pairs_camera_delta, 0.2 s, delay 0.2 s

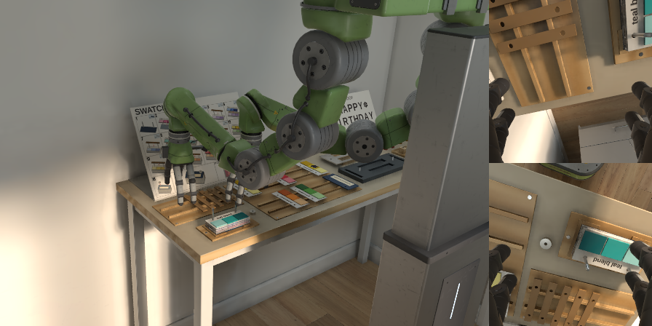R 9 79 1407, -5 92 39, -55 30 -78, 125, tips 18 -70 147, 18 70 147, -18 70 147, -18 -70 147. L -186 75 1401, -4 92 38, 39 36 -85, 126, tips 18 72 146, 18 -72 147, -18 -71 147, -18 71 147. Base. Camera 711, 4 -92 -39

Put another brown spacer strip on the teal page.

R: position x=+72 y=-16 z=+60 rotation rx=+1.4 ry=-22.9 rz=-10.6 grip=-1 index index_x=+0 index_y=+0 index_z=+0 middle middle_x=+0 middle_y=+0 middle_z=+0 ring ring_x=+0 ring_y=+1 ring_z=+0 | L: position x=+20 y=+5 z=+66 rotation rx=+1.0 ry=-13.1 rz=-5.7 thumb thumb_x=+0 thumb_y=+1 thumb_z=+0 index index_x=+0 index_y=+0 index_z=+0 middle middle_x=+0 middle_y=+1 middle_z=+0 ring ring_x=+0 ring_y=+0 ring_z=+0 | base forward=+0 left=+0 turn_left=+0.0
